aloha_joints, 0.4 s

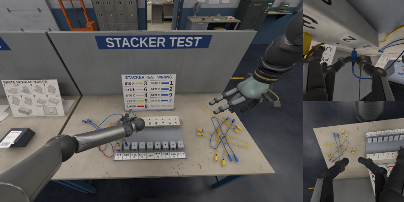R joints -18 135 24 119 -65 35 54, 442 -347 436, 0 0 -100, 0 100 0, 23, tips 0 -21 145, 23 103 129, 0 19 146, -23 103 129. L joints 48 23 -87 76 11 -87 14, 660 205 85, 61 56 -56, -68 73 0, 7, tips 0 14 145, 23 -78 145, 0 -11 146, -23 -77 145. Torso joints 923. Base. Head 0 45. Camera 136 -1 792, 70 0 -71, 0 -100 0
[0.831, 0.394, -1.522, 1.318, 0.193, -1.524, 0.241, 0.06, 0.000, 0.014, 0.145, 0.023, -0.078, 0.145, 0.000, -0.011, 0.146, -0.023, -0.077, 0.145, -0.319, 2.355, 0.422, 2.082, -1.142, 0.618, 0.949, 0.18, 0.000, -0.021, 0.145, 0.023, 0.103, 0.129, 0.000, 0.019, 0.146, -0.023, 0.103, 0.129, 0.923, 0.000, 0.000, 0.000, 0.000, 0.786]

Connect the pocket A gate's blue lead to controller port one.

[0.826, 0.383, -1.527, 1.292, 0.195, -1.508, 0.246, 0.00, 0.000, -0.001, 0.138, 0.023, -0.077, 0.145, 0.000, 0.012, 0.135, -0.023, -0.077, 0.145, -0.322, 2.357, 0.423, 2.079, -1.141, 0.619, 0.948, 0.18, 0.000, -0.021, 0.144, 0.023, 0.103, 0.129, 0.000, 0.020, 0.146, -0.023, 0.103, 0.129, 0.923, 0.000, 0.000, 0.000, 0.000, 0.787]
